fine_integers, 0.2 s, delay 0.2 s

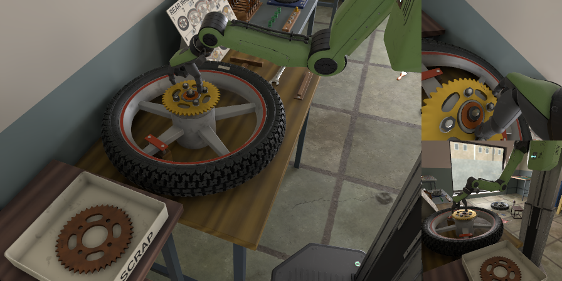R 570 -288 177, -3 -11 -99, 97 -23 0, 52, tips 22 1 124, 15 93 126, 6 44 74, -10 40 66. Base. Camera 288 535 777, 19 -69 -70, -98 -21 -6
56997,-28779,17679,24114,19024,-1324,5247,2162,98,12444,1484,9339,12551,644,4351,7424,-975,3994,6603,0,0,0

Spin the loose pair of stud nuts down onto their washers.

55561,-29939,17604,24023,18954,-1570,4978,1077,322,12403,1488,9359,12549,642,4351,7434,-978,3993,6613,8,0,-9
